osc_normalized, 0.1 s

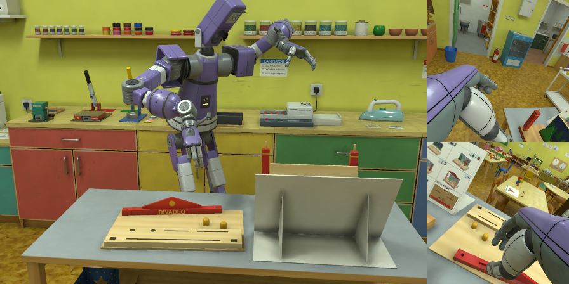R 605 -335 183, 17 11 -98, 86 -49 10, 28, tips 15 25 124, 23 68 125, 6 68 126, -10 40 66. L 477 245 513, 64 -40 -65, -53 -85 0, 96, tips 15 12 123, 21 -106 124, 4 -106 125, -13 -107 122. Base. Camera 2002 -1076 704, -84 48 -27, 50 87 0

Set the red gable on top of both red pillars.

[0.004, -0.129, -0.068, -0.079, 0.071, 0.005, 0.40, 0.000, 0.000, 0.000, 0.000, 0.000, 0.000, 0.000, 0.000, 0.000, 0.000, 0.000, 0.000, 0.000, 0.000, 0.000, 0.000, 0.000, 0.000, -1.00, 0.000, 0.000, 0.000, 0.000, 0.000, 0.000, 0.000, 0.000, 0.000, 0.000, 0.000, 0.000, 0.000, 0.000, 0.000]
